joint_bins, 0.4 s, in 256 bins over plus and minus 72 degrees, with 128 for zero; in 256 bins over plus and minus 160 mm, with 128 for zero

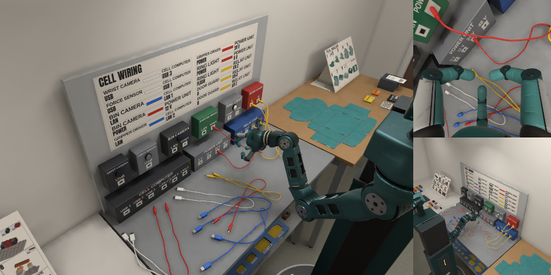R joints 108 32 113 28 -73 156, -21 -563 149, 1 -60 -80, -23 78 -59, 29, tips 0 -23 137, 20 11 136, -19 11 137. Torso joints 535. Base. Camera 810 1 976, -58 -54 -61, -69 72 1

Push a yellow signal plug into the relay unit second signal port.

134 137 124 162 89 84 74 128 124 128 132 130 128 124 131 128 128 128 128 128
